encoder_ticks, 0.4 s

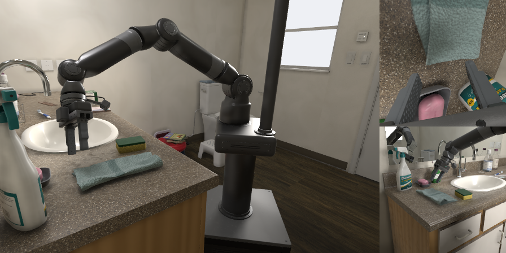R joints -26 55 33 68 4 54 -19, 518 592 883, -26 45 -86, -82 37 44, 60. Camera 135 1127 1139, 12 -95 -30, -99 -13 2
1758,2676,2427,2823,2093,2658,1828,60

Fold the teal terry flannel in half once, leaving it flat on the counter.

1693,2532,2338,2942,2019,2664,1958,80
